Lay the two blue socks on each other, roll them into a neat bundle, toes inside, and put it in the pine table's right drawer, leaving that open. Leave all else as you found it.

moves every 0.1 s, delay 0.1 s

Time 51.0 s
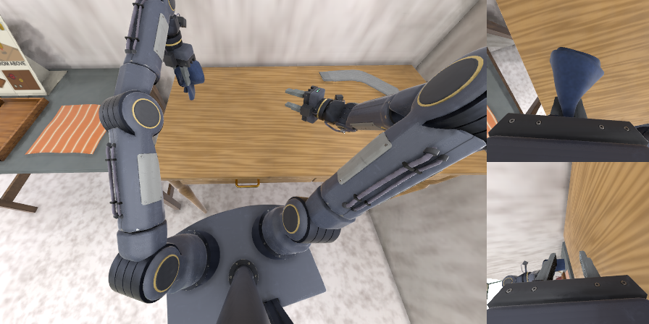C561 R543612379432526569518597482045e572537288 L448604388500600500594500467013e443569313

B493493497
B486487495
B479481493
L501499498 B473475491
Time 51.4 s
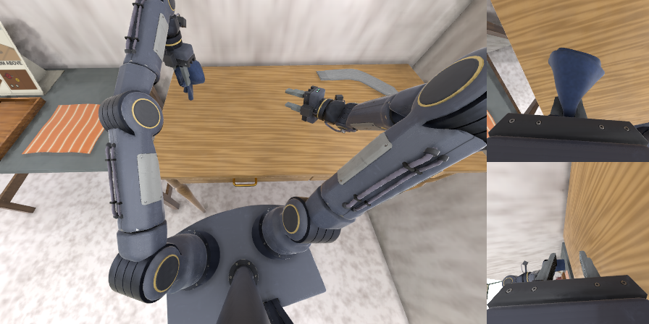C561 R543612378432526569519597482045e572537287 L449604387500600500594500467013e444569313

B467469488
B462465486
B458461485
B454458484
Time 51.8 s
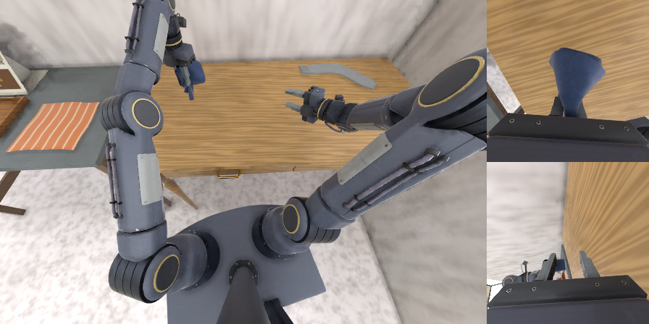C561 R543612378432526569518597482045e572537287 L448604387500600500594500467013e443569313

B453457483
B451455482
B450454482
B449454482
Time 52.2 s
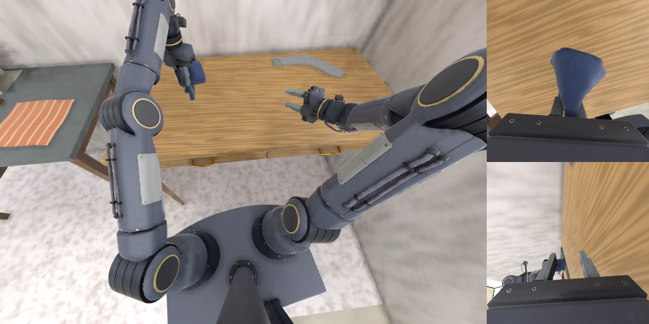C561 R543612379432526569518597482045e572537288 L448604388500600500594500467013e443569313

B450455482
B452456483
B455458484
B458461485
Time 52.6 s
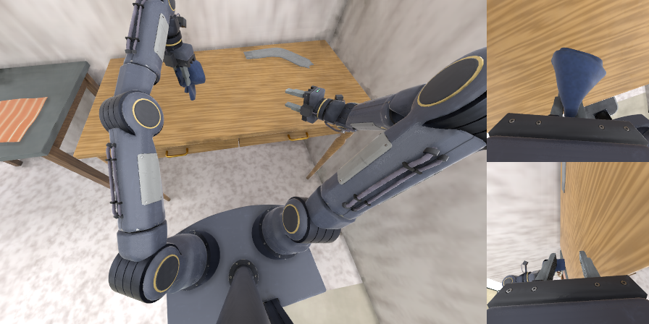C561 R543612379432526569518597482045e572537288 L448603388500600500594500467013e443569313

B462465486
B468471488
B474476490
B480481493
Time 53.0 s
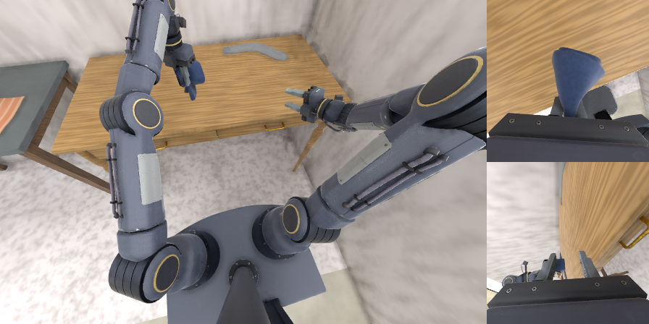C561 R543612379432526569518597482045e571537288 L448604388500600500594500467013e443570313

B486487495
B493493498
hold
hold
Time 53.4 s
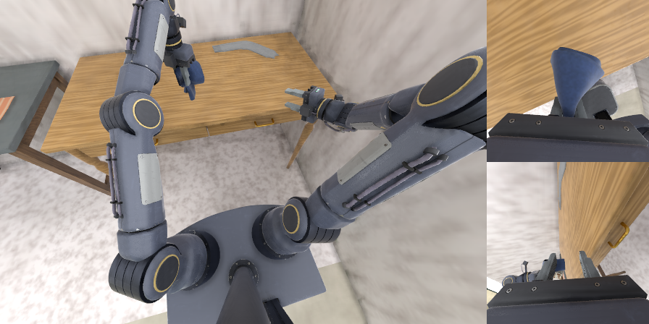C561 R543612379432526569518597482045e571537289 L448604388500600500595500467013e443570314

hold
hold
hold
hold
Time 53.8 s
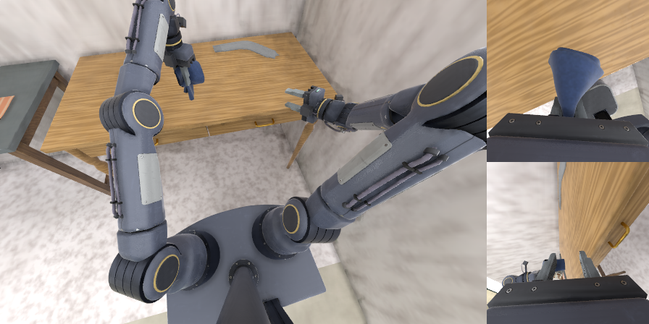C561 R543612379432526569518597482045e572537288 L448604388500600500594500467013e443570313

hold
hold
hold
hold
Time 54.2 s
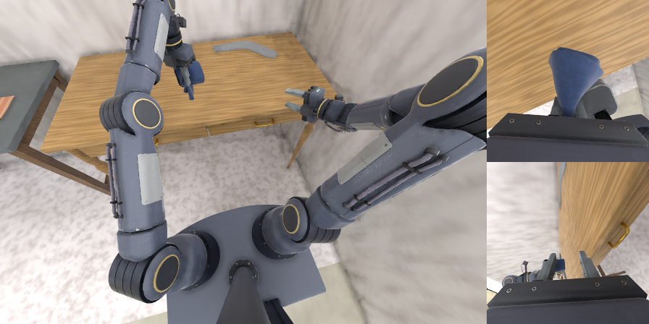C561 R543612379432526569518597482045e572537288 L448604388500600500595500467013e443569313

hold
hold
hold
hold
